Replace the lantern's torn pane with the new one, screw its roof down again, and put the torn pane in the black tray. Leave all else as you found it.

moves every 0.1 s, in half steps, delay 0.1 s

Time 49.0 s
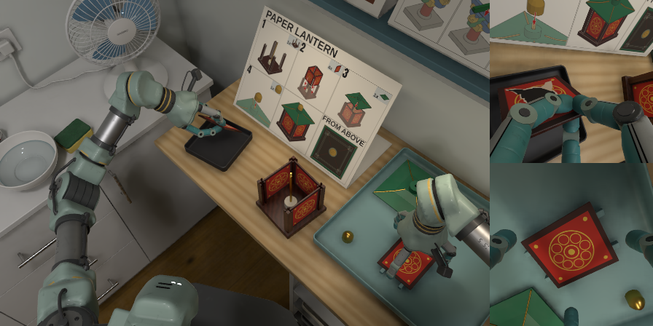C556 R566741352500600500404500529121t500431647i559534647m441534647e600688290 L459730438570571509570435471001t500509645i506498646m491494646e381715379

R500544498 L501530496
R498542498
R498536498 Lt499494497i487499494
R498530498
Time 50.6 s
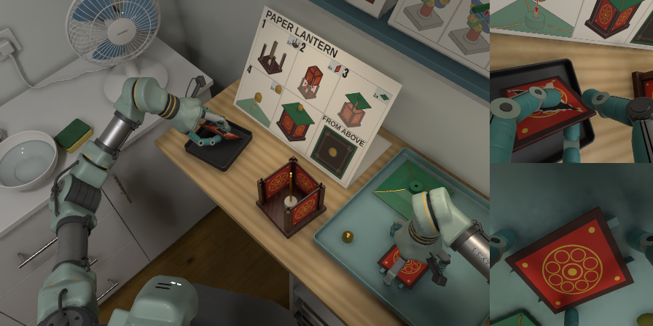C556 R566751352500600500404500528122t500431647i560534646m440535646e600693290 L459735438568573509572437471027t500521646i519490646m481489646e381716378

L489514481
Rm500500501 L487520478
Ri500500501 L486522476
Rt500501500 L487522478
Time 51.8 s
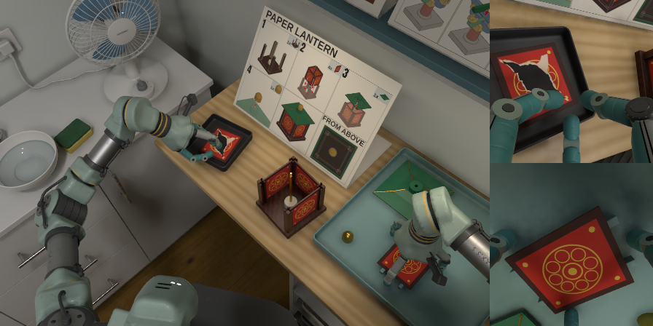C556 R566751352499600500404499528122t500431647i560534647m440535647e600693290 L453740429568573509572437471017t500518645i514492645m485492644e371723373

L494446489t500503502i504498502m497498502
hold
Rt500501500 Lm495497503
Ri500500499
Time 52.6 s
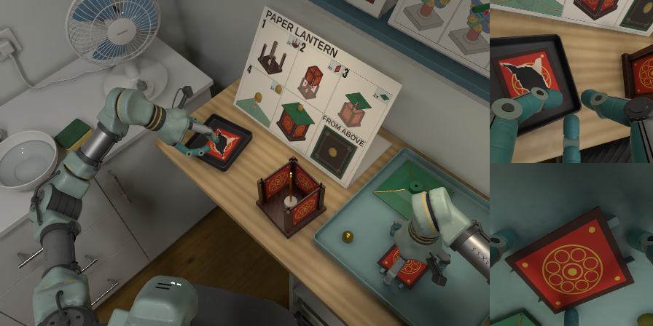C556 R566752352500600501404500528122t500431647i560535646m440535647e600693290 L452733427568573509572437471023t500520647i517491646m483490646e370718374

R497488496t500512500i488493501m511494500
Ri488493501 L500496498
R500492498t500508500i491495500m510494500
Rt500495500i500501500m501499500
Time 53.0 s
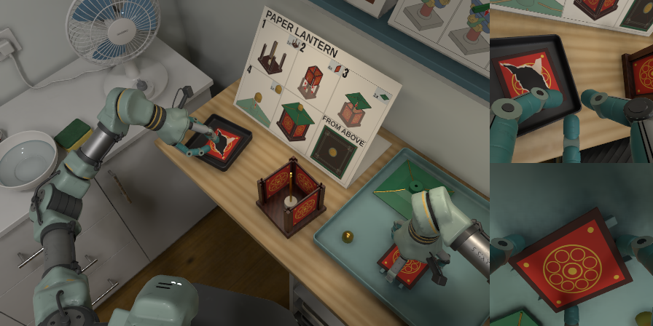C556 R566751351500600500404500528102t500441647i550529647m448530646e600693290 L452733427568573509572437471023t500520647i517491646m483490646e370718374

Rt500496500i496498500m505497500
Rt500502501i492495500m508495501
Rt500508500i489493499m511493500
Rt500510500i490494499m511493499 L499494496498500498500
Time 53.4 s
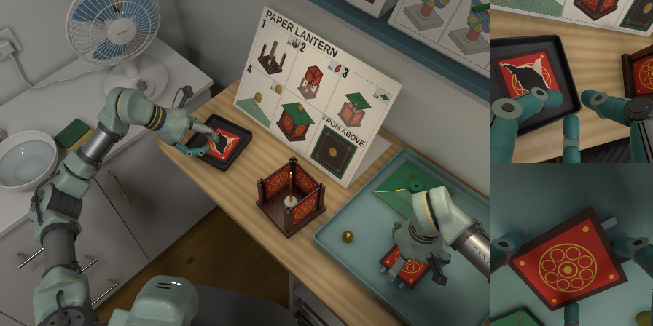C556 R566750352500600500404500528098t500437647i546527647m452528647e600693290 L452732427568573509572437471023t500520647i517491646m483490646e370718374

R498488498t500510500 L509470491490490497500e518496510
R498476498500498502500 L520440483479478497500
R500448498507486507500m510492500 L531410475469466496500
R500422498514470514500 L538392468463458495500
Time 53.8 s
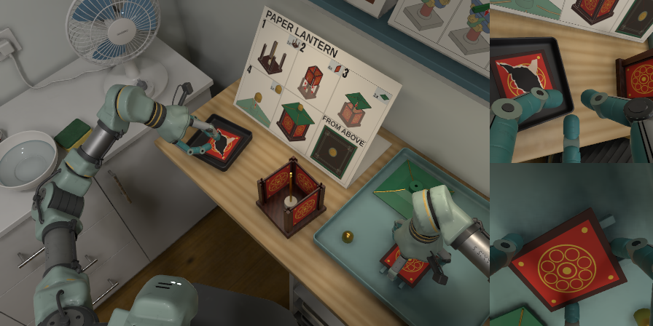C556 R566749352500600500404500527096t500438647i545526646m453528646e600692290 L454728426568573509573435479023t500520647i517491646m483490646e371718374

R494394501525454519500 L540384466459456494500
R484376504531442522500 L541380466458454492500
R471360512540434523500 L541380466456454492500
R458350520546428522500t500509500m509491499 L541382466456454492500
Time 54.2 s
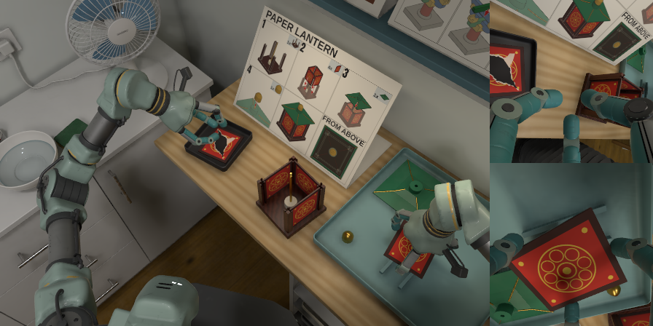C556 R565733352489599512401488503096t500438647i545526646m453528647e601689284 L460710422568573509572431511023t500520647i517491646m483490646e376710379

R445344526554424521500 L543384463457452494500e558436526
R436346532559422518500 L547388461455452494500e564440523
R423362539565422513500 L556394453454450492500
R410382545568426510500 L565402448452450493500
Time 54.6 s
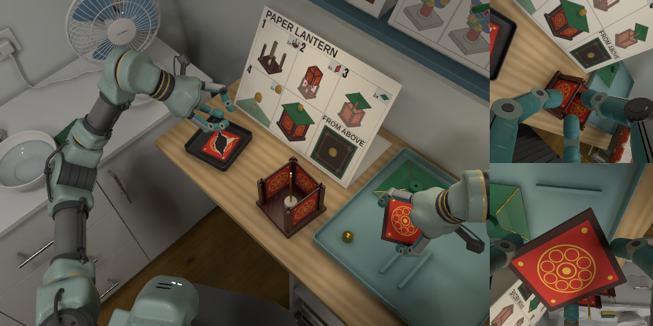C556 R556710357470591530410483460096t500438646i545526646m452527647e602684281 L467693416568573509563436544023t500520647i517491646m483490646e384700383

R399408553570432506500e494498531 L573418443454450492500
R391432556569438504500 L576432440454452492500
R386456561569446500500 L580448438458454492500
R382472562566450498500 L582460436458456492500
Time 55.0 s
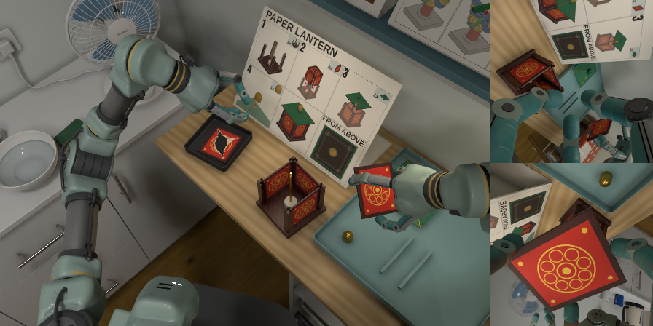C556 R541695366453575547431503427096t500438646i545526646m452527647e601683285 L479681408568573509545449573023t500520647i517491646m483490646e396692385

R382482562564456499500 L583472433461458494500
R387488559562462497500 L585478433461458494500
R404490548554470496500 L587482431463460493500
R425492537542478498500 L585484433463460493500e584486494
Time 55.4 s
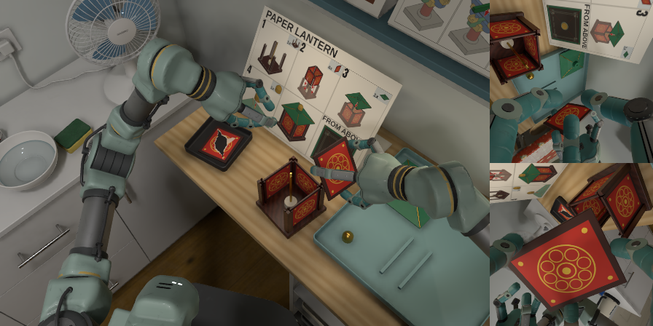C556 R523692377442558557450530419096t500438646i545526646m452527647e599687294 L492676398568573509524466591023t500520647i517491646m483490646e408689386

R451494521526486498500i493496500m509491499 L576486438467466495500e566488492
R473496510514494500500 L561488449473472496500e549482493
L538492466483480496500e532490495
Le516494498
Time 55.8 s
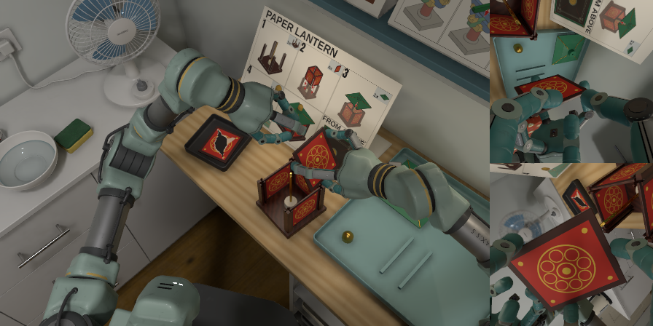C556 R515692380438550560457543420096t500438646i545526646m452527646e597691300 L504675389568573509506481598023t500520647i517491646m483490646e420686385

L505496491496496499500
hold
Ri495495500 L498498498
hold
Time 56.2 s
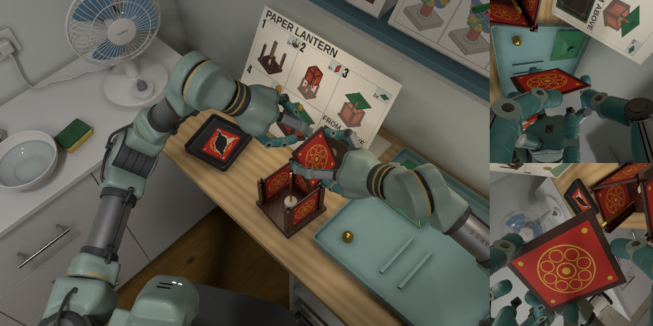C556 R515691381438550561457543421096t500438646i545526647m452527646e597690300 L506674388568573509503484599023t500520647i517491646m483490646e421685384

L504504501
L515516506498502500500
L525530508
L534536509
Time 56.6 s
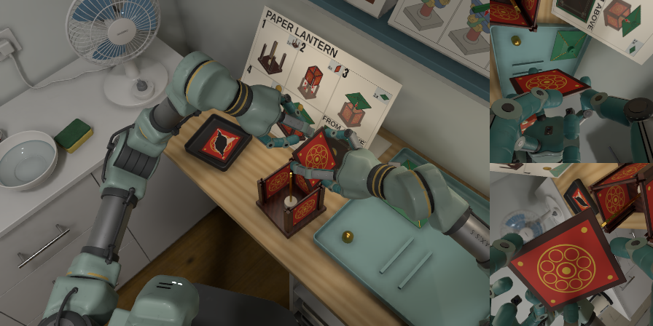C556 R515691381438550561457543421096t500438646i545525647m452527646e597690300 L507676388568573509504485599023t500520647i517491646m483490646e422686384

L533536505
L527530502
Re497502505 L518520499500500500500t500495500i496502500m504502500e508510499
L508510499
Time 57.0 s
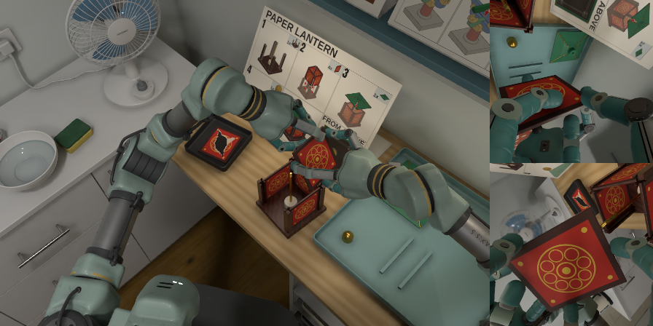C556 R515692381438550561457543421096t500438646i545525647m452527646e597690300 L512681389568573508504485599023t500520647i517491646m483490646e425690384

Lt500495500m504502500
Lt500495500i496502500m504502500
L498498498t500495500i496502500m504502500
Lt500495500i496502500m504502500
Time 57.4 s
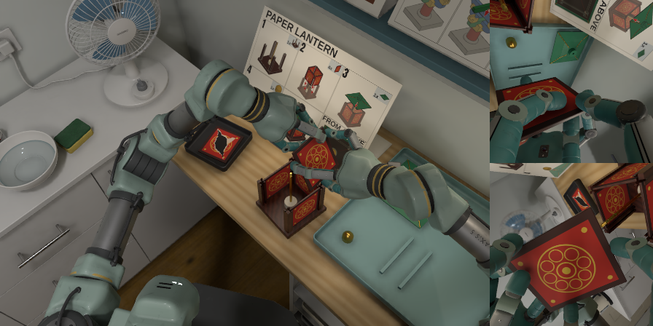C556 R515691381438550561457543421096t500438646i545525647m452527646e597691300 L513682390568573508504485599011t500513647i512493646m488493647e425690384

Lt500495500i496502500m504503500
Lt500495500i496502500m500501500
Lt500494499i500500499m500500499
Lt500494496i493504496m509505495
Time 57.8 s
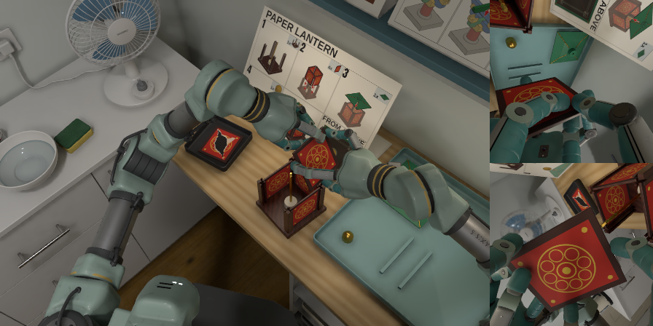C556 R515691381438550561457543421096t500438646i545526647m452527646e597691300 L513682390568573508504485599005t500509648i509495647m489494648e425690384

Lt500490493i487507491m517510490
Lt500490494i487507492m517510490
Lt500490494i489505493
Li489504494
hold
Rt499509501i494497500
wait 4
L495496497
Li489503494m515510490
hold
hold
Rt499507500i496498500m507493500
R500496498t500502500i499499500m502498500
Rt500499500i501500500m499500500
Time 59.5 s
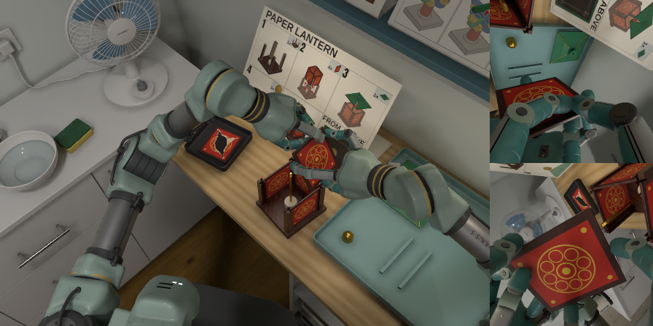C556 R515691381438550561457543421096t500438647i545526647m452527646e597691300 L513682389568573508504485599001t500507646i506497645m490495646e425690384

R503492493t500498500i502501500m498501500
R515482480t500496500i503502500m498501500
R534472467500500498500t500509500i496498500m501499501
R557478463498496488500t500518500i490495500m501499500 Li489506493m515509491
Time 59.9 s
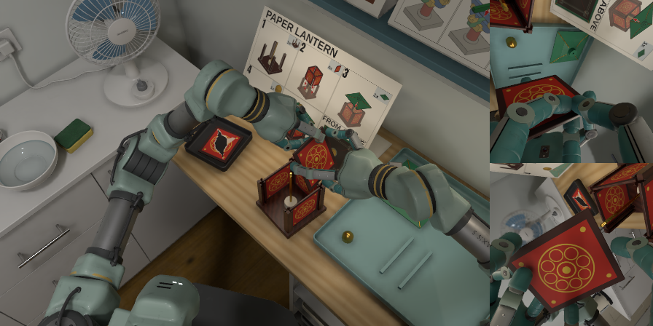C556 R516691380438550561457543421101t500436647i547527647m450529646e597690299 L513682389568573508504485599001t500507646i506497645m490494646e425690384

R577494471495492477500t500516500 L495496497502502502500
R594532496488484459500t500509500i490494500 L491498495509518505500
R608566521482476444500t500505500i489494500 L483502492518538512500
R617592540478470432500t500511500i490494500 L474504490526562514500
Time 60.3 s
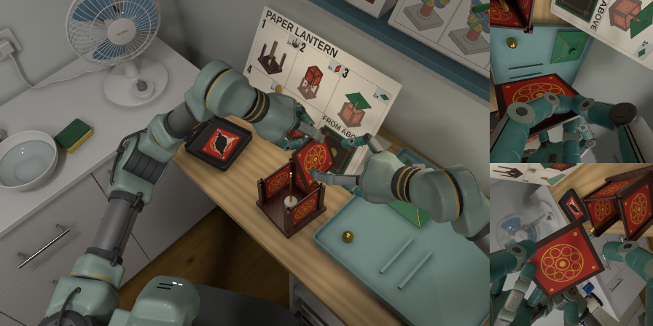C556 R527690375442557558463545419082t500453647i537521647m451528646e600688292 L513682389567573508506484599001t500507646i507497645m491494646e425690384

R620604547476466429500t500512500i495497500 L470506486533578517500
R620608549474462429500t500512500i497498500 L467508483535590515500
R622608549470460432500t500502499i494496498m508496500 L467506481534596513500t500489494i487506492m516510490e484464498
R623608551466458432500t500503500i498499500m504498501e456460587 L465508481532598510500t500488493i485507491m518512489e488466498
